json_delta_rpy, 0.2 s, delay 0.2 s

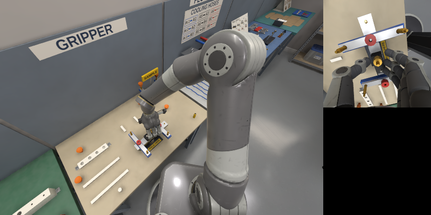R 366 291 990, -4 -3 -100, -83 -56 5, 36, tips 0 -30 176, 30 29 178, 0 29 178, -30 28 178. Base. Camera 13 169 1725, 59 10 -80, 17 -99 0

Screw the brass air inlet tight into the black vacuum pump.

{"arm": {"grip": 0.16, "thumb": {"thumb_x": 0.0, "thumb_y": -0.9, "thumb_z": 0.0}, "index": {"index_x": 0.0, "index_y": -0.3, "index_z": 0.1}, "middle": {"middle_x": 0.0, "middle_y": 0.9, "middle_z": 0.2}, "ring": {"ring_x": 0.0, "ring_y": -0.3, "ring_z": 0.1}}}
